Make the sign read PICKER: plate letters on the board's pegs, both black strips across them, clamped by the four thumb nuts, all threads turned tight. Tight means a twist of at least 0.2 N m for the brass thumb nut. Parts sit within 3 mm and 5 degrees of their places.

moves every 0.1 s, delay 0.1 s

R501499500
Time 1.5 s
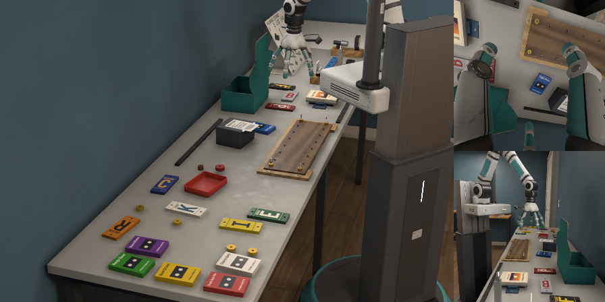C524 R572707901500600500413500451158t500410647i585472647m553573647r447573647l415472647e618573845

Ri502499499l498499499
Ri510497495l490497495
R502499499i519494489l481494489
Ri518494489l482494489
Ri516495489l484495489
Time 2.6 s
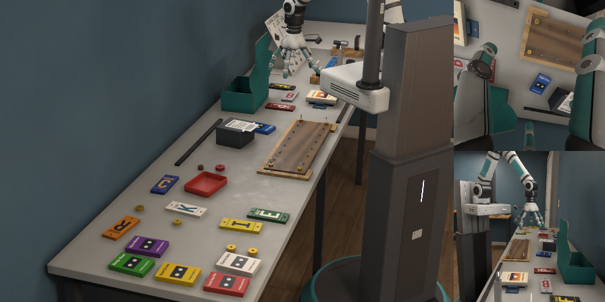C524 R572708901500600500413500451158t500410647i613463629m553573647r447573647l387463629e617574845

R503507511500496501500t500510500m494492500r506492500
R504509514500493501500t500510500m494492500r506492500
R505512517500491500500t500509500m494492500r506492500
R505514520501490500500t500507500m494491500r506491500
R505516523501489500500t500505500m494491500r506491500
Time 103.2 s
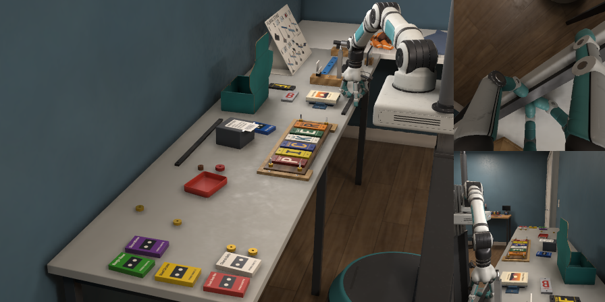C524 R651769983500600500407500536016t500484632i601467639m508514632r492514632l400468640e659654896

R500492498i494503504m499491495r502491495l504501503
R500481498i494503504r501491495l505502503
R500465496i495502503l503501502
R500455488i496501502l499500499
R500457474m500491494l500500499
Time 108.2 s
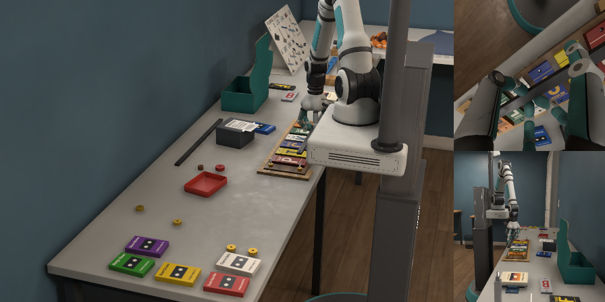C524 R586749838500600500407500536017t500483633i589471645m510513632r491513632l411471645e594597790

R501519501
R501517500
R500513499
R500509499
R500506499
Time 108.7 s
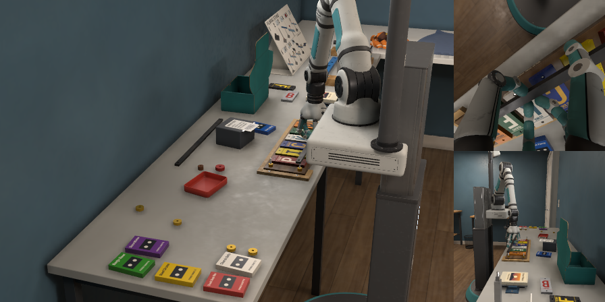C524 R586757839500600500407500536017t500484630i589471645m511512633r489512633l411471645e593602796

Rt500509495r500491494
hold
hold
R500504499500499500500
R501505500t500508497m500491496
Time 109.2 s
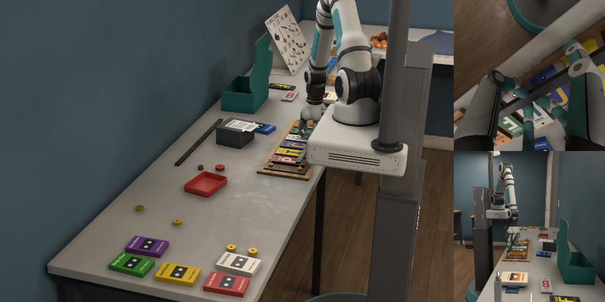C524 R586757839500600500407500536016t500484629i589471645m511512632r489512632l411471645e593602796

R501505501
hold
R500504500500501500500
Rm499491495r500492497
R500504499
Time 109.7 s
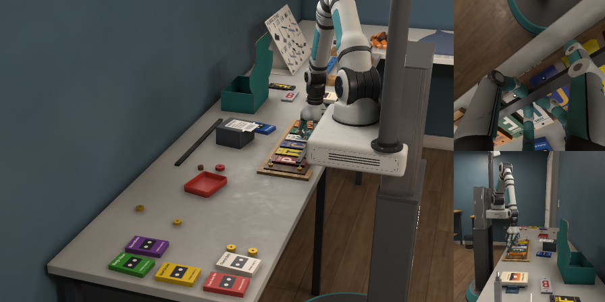C524 R586758839500600500407500536016t500483630i589471645m511512632r489512630l411471645e593603796

R500504498
R500504499
hold
R500504500
hold
Rr501493497
hold
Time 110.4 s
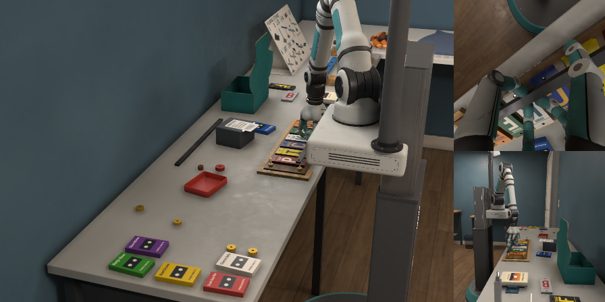C524 R586758839500600500407500536016t500483631i589471645m511511631r490511630l411471645e593603796

R500503500
R500496500m498492495
R500489500499499501500
R501485499t501511493
R501484499
R500489499
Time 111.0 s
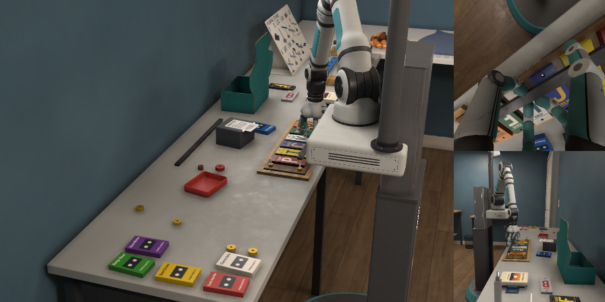C524 R586753839499600500406500535016t500483633i589471645m511511631r490511631l411471645e594599793

hold
hold
Rt501511492m498493496r502493496
R501499499
hold
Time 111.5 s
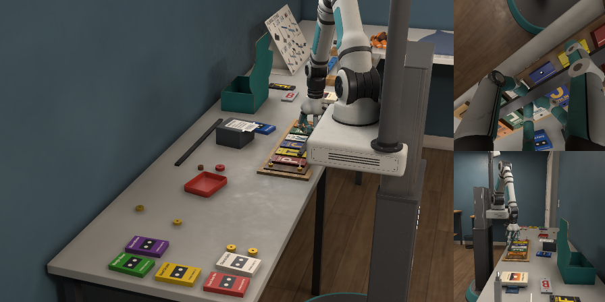C524 R586752839499600500406500535016t500483633i589471645m511511631r490511631l411471645e594599792

R501499499
R501500500
hold
hold
hold
R501504498
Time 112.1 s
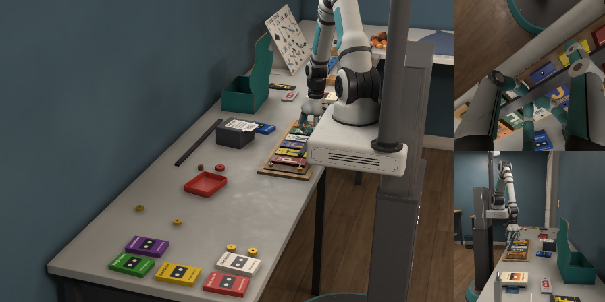C524 R587752839499600499406500535016t500483633i589471645m511511632r490512631l411471645e595599792

R502510498
R502511499
R501509499t501511491m497493495r502494496
R500508499501500499500
R500506499
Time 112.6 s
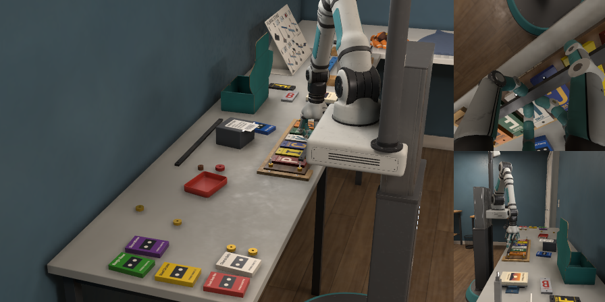C524 R587757839500600500406500535016t500483632i589471645m511512632r490512632l411471645e594602796

R500503499
hold
hold
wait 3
R499499500
hold
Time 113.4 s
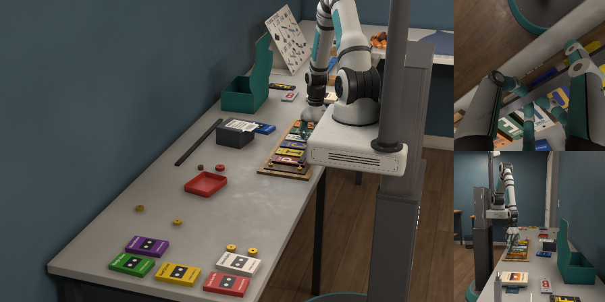C524 R587759839500600500406500535016t500483632i589471645m511512632r490512632l411471645e594603797

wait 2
R501499499
R501500499500499501500
R501500500m497494496r502494497
R501499501500501500500
R501499500
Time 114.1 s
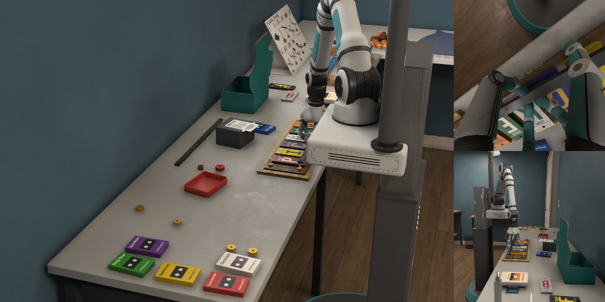C524 R587759839499600500406500535016t500483632i589471645m511512632r490512632l411471645e594604798

R500499498500501500500
hold
R500499498
R500499499500499500500
hold
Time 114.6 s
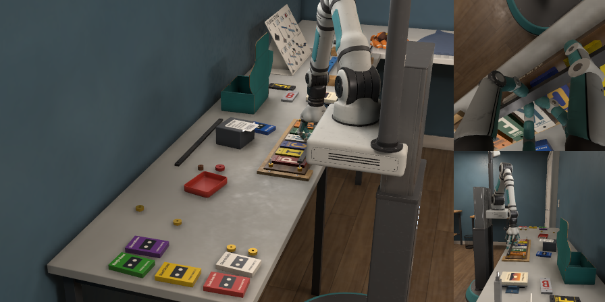C524 R587759839500600500407500536016t500484632i589471645m511512632r490512632l411471645e594604798

hold
Rt501510492m496493495r503494496
R500499500
hold
R500499500500501500500
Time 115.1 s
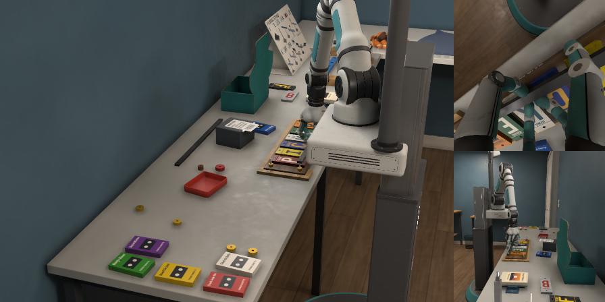C524 R587759839500600500406500535016t500484632i589471645m510513632r490513632l411471645e594604798

R499500499
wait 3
R501499499
hold
R501499499
hold
R501500499
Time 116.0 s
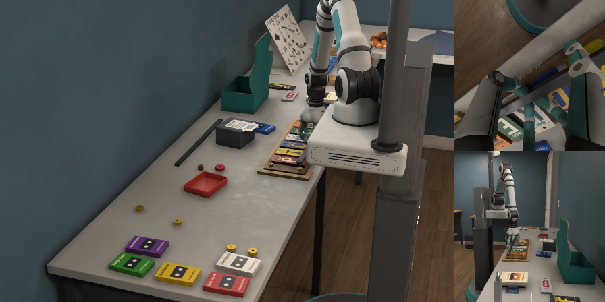C524 R587760839500600500407500536016t500484631i589471645m510513632r490513632l411471645e594604798

R500501499
R500501499
Rt501510493r502493495
R500500499
hold
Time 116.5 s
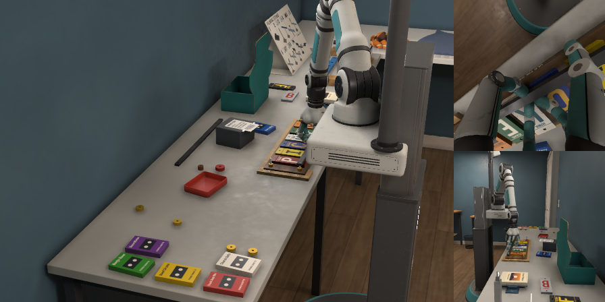C524 R587761839500600500407500536016t500484632i589471645m510513632r490513632l411471645e593605799

hold
hold
R501501499
R501503499501499499500
R500503499
hold
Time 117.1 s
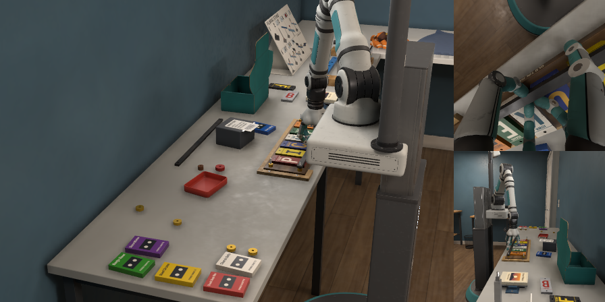C524 R587762839501600500406500535016t500484632i589471645m510512632r490512632l411471645e593605799

hold
Rt501507495m497494496r502495497
Rt500502498m499498499r501498499
Rt500499500m501500500r499500500
Rm501501500r500501500
Rt500500499r499501500
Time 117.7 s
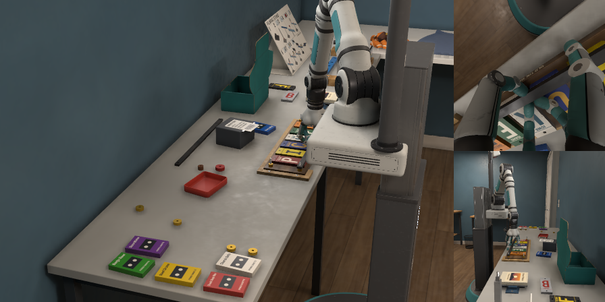C524 R587762839500600500406500535018t500482633i589471645m510513632r490513632l411471645e593605799

Rt500500499m501501500r499501500
Rt500498499m502503500r498503500
Rt500495499i508498496m504505500r496505500l492497496
R500499500t500495500i515495491m504506501r496506501l487496492
Rt500497500i516495490l484495490
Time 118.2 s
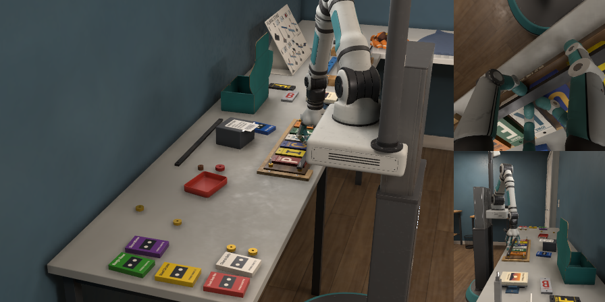C524 R587762838501600500406500535026t500478632i593470643m512516631r487516631l407470644e593605799

Rt500500501i515495490m501502501r499502501l487496491
Rm500501501r500500501l488496491
R501498499i507498494
R501492499r501500501l495498496
R499485499500501501500
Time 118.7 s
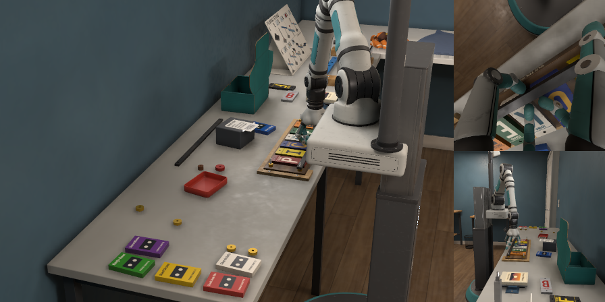C524 R587761839501600500406500535031t500477633i611464631m514519633r486519633l389464630e593604798

R492475497500507501500m500499500l499500499
R482469494500515500500
R466474489499524500500
R453484486499532501500l498499498
R448492485500535500500
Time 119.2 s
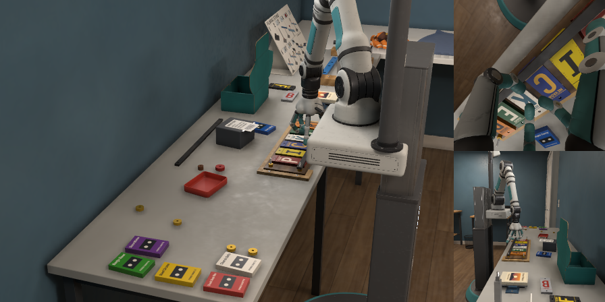C524 R576749836500600500420500560030t500477633i612463629m514519633r487519633l389464631e588597787

R447497484500536500500
R446499484500536501500l499500499
R447500484500536501500
R448500484500536501500
R448500484499536501500
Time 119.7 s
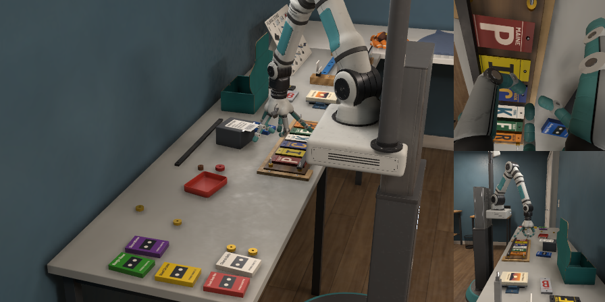C524 R546748828501600501475500597030t500477633i612463629m514519633r487519633l388464630e573598782

R447499485499536501500
R447500485500536501500l498499498
R447500485500536501500
R448499484500536501500
R448499484500536501500
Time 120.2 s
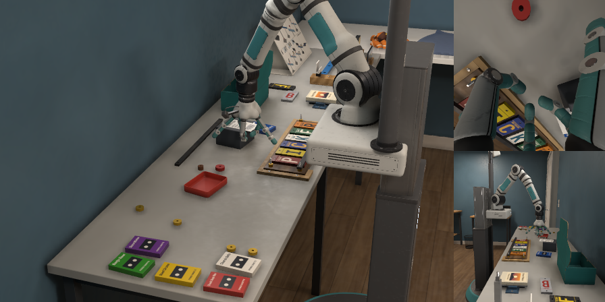C524 R517748820501600500542500591030t500477633i612463629m514519633r487519633l387463629e559603778

R448499484500536501500
R448499485500536501500
R449499485500536501500
R449499485500536501500
R448499485500535501500
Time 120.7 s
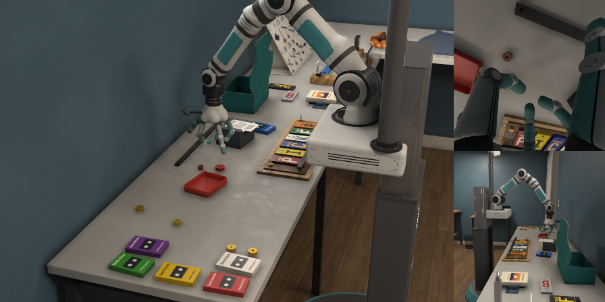C524 R488748812501600500590499544030t500477633i612463629m514519633r487519633l387463629e545612774

R451499486500533501500
R456499487500531501500
R466498490500524501500
R477499493500516501500
R490499497500508501500
